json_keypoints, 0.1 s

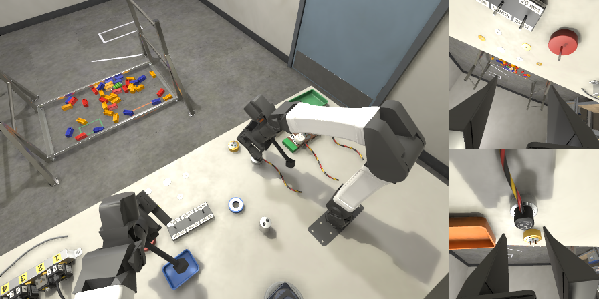R 386 -250 64, 45 10 -89, -29 96 -4, 54. L 337 171 158, 63 -11 -77, -7 98 -19, 75. Camera 68 84 752, 48 -29 -83, -60 -80 -7
{"right": {"points": [331.9, -261.0, 170.5, 396.2, -285.1, 65.4, 375.1, -214.1, 62.3]}, "left": {"points": [261.5, 183.8, 250.2, 333.8, 217.4, 148.7, 340.3, 124.4, 167.0]}}

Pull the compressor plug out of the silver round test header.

{"right": {"points": [328.8, -263.3, 153.6, 394.7, -282.0, 48.3, 371.1, -211.7, 47.2]}}
